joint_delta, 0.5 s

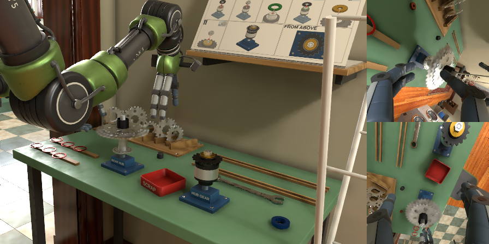R joints -23 21 99 10 -81 167, 584 12 200, 0 0 -100, -79 -61 0, 126, tips 0 -75 146, 12 74 147, -12 74 147. L joints 31 -17 110 84 -72 95, 468 220 127, 53 -48 -70, 55 -44 71, 48, tips 0 33 145, 12 -32 146, -12 -33 146. Torso joints 733. Base. Camera 50 -757 435, 58 76 -28, 80 -60 5

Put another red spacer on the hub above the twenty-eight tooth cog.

Ri500500500m500500500 L438549528101568855502t500501500i500498500m500499500 B500500500
